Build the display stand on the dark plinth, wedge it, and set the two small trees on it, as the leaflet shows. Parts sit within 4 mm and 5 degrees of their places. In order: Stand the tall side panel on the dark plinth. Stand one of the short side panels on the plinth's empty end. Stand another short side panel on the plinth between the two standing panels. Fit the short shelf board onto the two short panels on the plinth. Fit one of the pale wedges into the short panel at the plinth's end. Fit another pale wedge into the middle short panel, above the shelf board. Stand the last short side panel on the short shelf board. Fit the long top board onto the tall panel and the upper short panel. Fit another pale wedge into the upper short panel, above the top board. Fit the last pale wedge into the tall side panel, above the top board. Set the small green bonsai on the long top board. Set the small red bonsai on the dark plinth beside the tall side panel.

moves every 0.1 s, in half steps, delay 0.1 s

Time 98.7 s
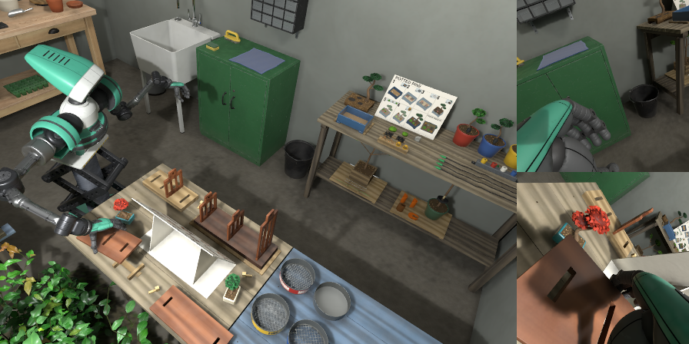C544 R377793442525596488542501591096t517480620i521614619m504611622r487611620l472602604e288748463 L414792706538592491438518424029t515476624i521431625m504431625r488431622l472428609e319812686

R452440589502472501500
R460446594502472501500
R469454601502470501500
R478460606502468501500
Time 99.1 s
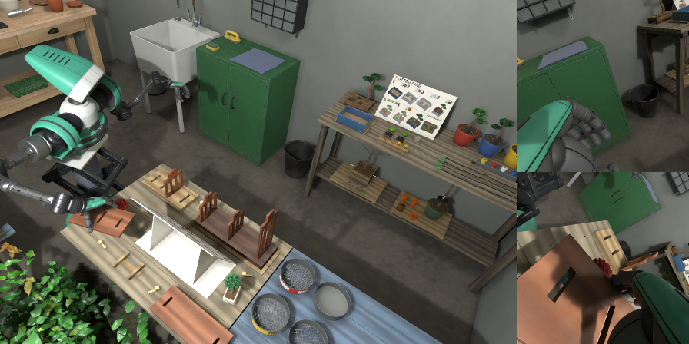C544 R368782460526596492524501597096t517480620i521614619m504611622r487611620l472602604e277737467 L414792706538592491438518424029t515476624i521431625m504431625r488431622l472428609e319812686

R486466611500466500500
R497472613500466500500
R503478613502466501500
R507480614502466501500
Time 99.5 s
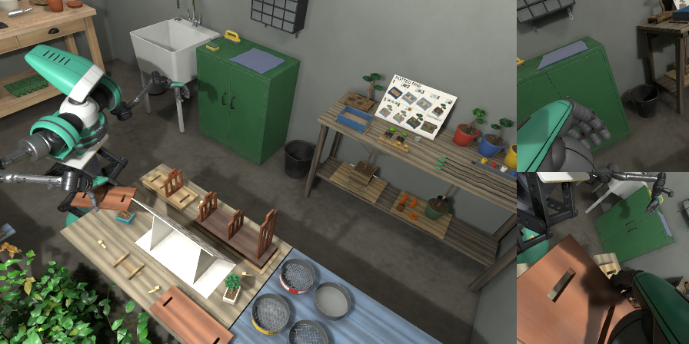C544 R365776483527596498501502600096t517480620i521614619m504611622r487611620l472602604e274735468 L414792706538592491438518424029t515476624i521431625m504431625r488431622l472428609e319812686

R513484614500466500500
R515486614500466500500
R517488613502466501500
R520488612502466501500
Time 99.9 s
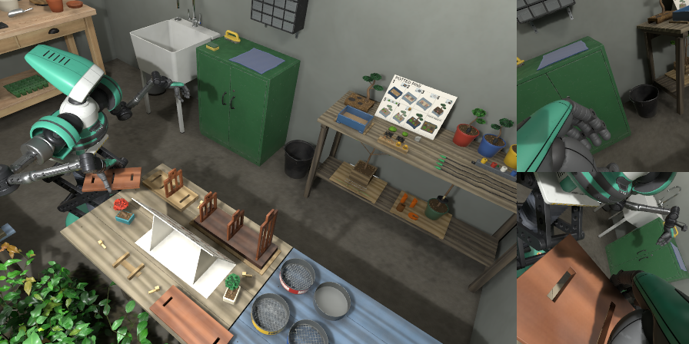C544 R368773506526596504477502597096t517480620i521614619m504611622r487611620l472602604e284743464 L414792706538592491438518424029t515476624i521431625m504431625r488431622l472428609e319812686

R522490613500466500500
R524490613500466500500e642576517
R522488613500464500500e639554531
R522486613500464500500e637536545
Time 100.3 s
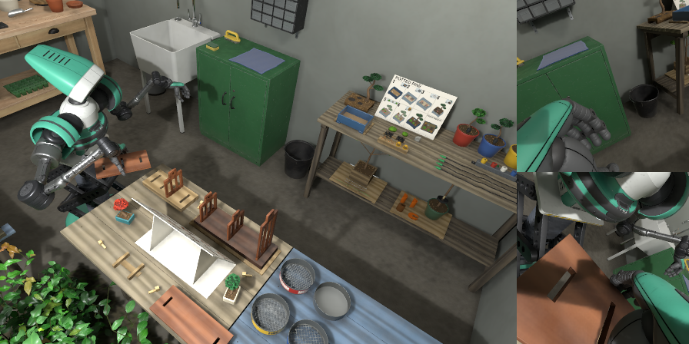C544 R372771529524597510455502589096t517480620i521614619m504611622r487611620l472602604e310761464 L414792706538592491438518424029t515476624i521431625m504431625r488431622l472428609e319812686

R521486614500464500500e632526558
R521484614500464500500e625512569
R520484612500464500500e614502576
R518480611500464500500e605494583
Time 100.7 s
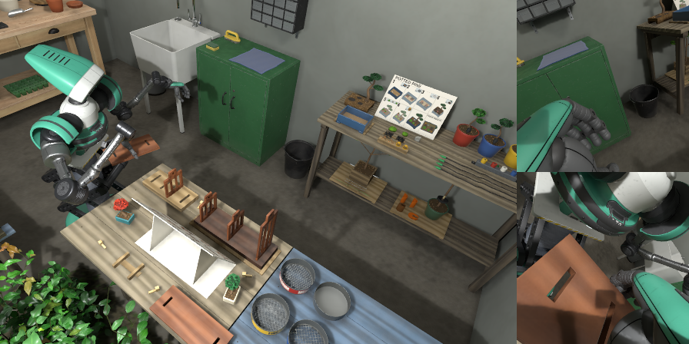C544 R376769549521597515436502577096t517480620i521614619m504611622r487611620l472602604e337766476 L414792706538592491438518424029t515476624i521431625m504431625r488431622l472428609e319812686

R516476611502464501500e596486593
R514474610503464499500e584476595
R510474602501466498500e567458583
R509476589501468498500e553452574
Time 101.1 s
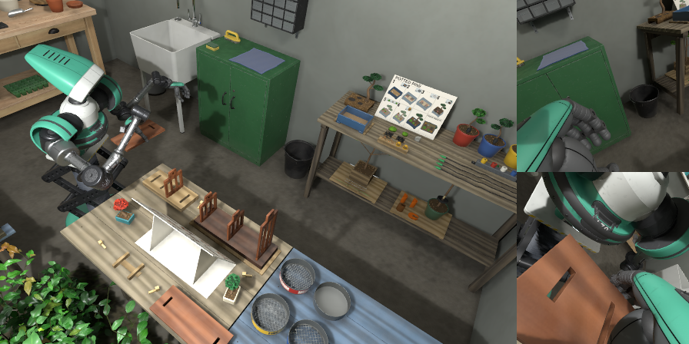C544 R379764574515597520417502555096t517480620i521614619m504611622r487611620l472602604e357763494 L414792706538592491438518424029t515476624i521431625m504431625r488431622l472428609e319812686

R507478570500474500500e538462563
R504482552502482501500
R501488528
hold
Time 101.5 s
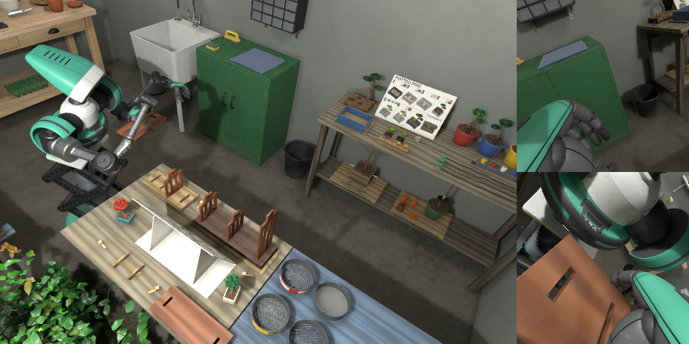C544 R380760588511597522409502541096t517480620i521614619m504611622r487611620l472602604e366756508 L414792706538592491438518424029t515476624i521431625m504431625r488431622l472428609e319812686

R499498497501500498500
R499498497
L500494500499500497500
L499474502494500494500
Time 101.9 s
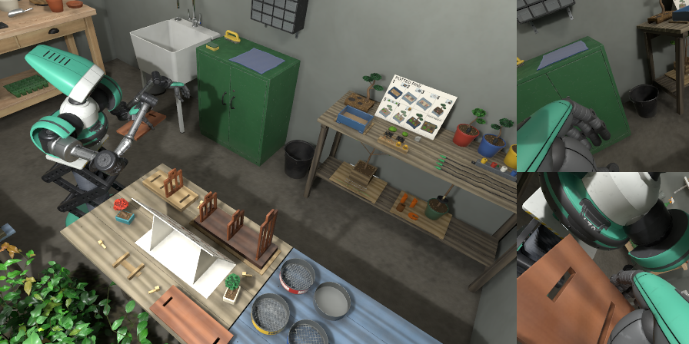C544 R380760588512597522409502540096t517480620i521614619m504611622r487611620l472602604e366755509 L414792706538592491438518424029t515476624i521431625m504431625r488431622l472428609e319812686

L497446501489500488500
L497416503483498482500
L495400503480498477500
L495392503477498475500
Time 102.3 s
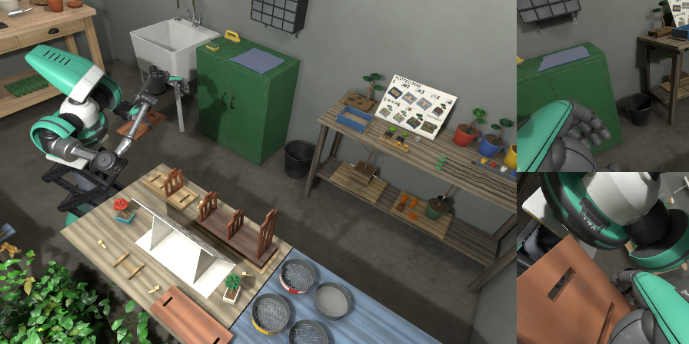C544 R380760588512597522409502541096t517480620i521614619m504611622r487611620l472602604e366755509 L414780706547587483440517422029t515476624i521431625m504431625r488431622l472428609e324811687

L497390503477498475500e558468521
L497388503477498475500e557462525
L497392503477498474500e555460524
L495400503478498476500e549462523
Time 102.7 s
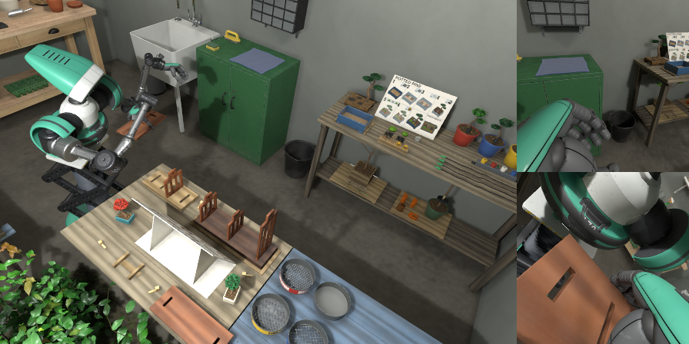C544 R380760588512597522409502541096t517480620i521614619m504611622r487611620l472602604e366755509 L413757706562573471444515419029t515476624i521431625m504431625r488431622l472428609e336805691

L497412501480498479500
L497428501485498482500
L497448501489498488500
L499470502494500494500
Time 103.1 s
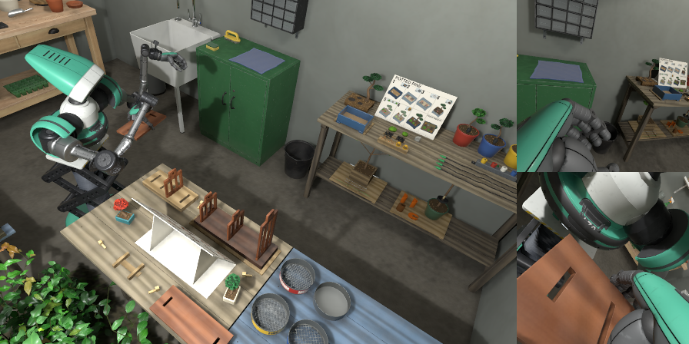C544 R380760588512597522409502541096t517480620i521614619m504611622r487611620l472602604e366755509 L413740706571560463447512416029t515476624i521431625m504431625r488431622l472428609e345797695

L500488500497500497500
hold
hold
hold
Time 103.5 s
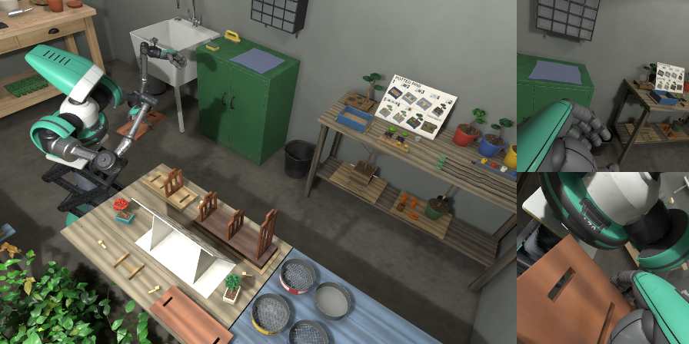C544 R380760588512597522409502541096t517480620i521614619m504611622r487611620l472602604e366755509 L413737706573557462447511416029t515476624i521431625m504431625r488431622l472428609e347795696

B501503497
B502508491
B504515483
B505520476
B507526469
